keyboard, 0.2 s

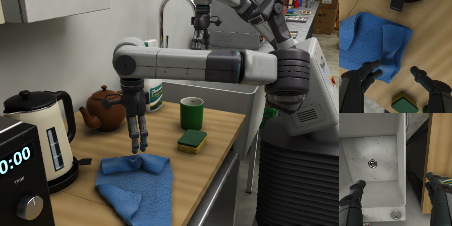R 134 311 1379, 0 100 0, -42 0 -91, 126, tips 0 -75 146, 12 74 147, -12 74 147. L -93 423 785, 1 100 0, -32 0 95, 62, tips 0 41 147, 12 -39 148, -12 -36 148. Camera 501, 0 40 92, 100 0 0

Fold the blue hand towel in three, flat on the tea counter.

L> w2 q8 l1 z15 middle 0 -3 -1
